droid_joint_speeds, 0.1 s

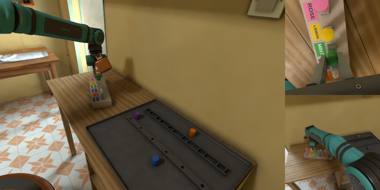R joints -17 9 98 0 73 128, 707 200 878, 0 0 -100, 93 -36 0, 23. Camera 289 -605 1278, 60 61 -51, 73 -68 5

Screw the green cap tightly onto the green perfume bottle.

[0.00, -0.01, 0.01, 0.00, -0.01, 1.31, 0.84]
